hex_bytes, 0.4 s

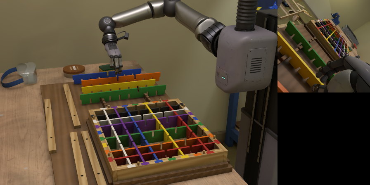R -89 532 1436, 3 100 -9, 28 -9 -95, 12, tips 13 27 105, 20 51 105, 5 52 105, -8 34 55. Base. Camera 636, 0 40 92, 100 0 0

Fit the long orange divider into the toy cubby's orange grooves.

7F0721867800800800DAF800800800800800800800800800800800800800800800
